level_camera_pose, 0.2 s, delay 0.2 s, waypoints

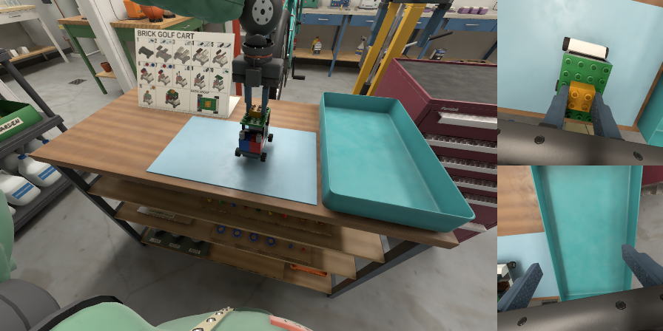R 377 119 555, 0 100 0, 99 0 -11, 110. L 20 254 459, 0 100 0, 96 0 -28, 31. Camera 417, 0 72 69, 100 0 0
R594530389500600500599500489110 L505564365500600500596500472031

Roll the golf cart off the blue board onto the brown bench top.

L507564370500600500596500471021
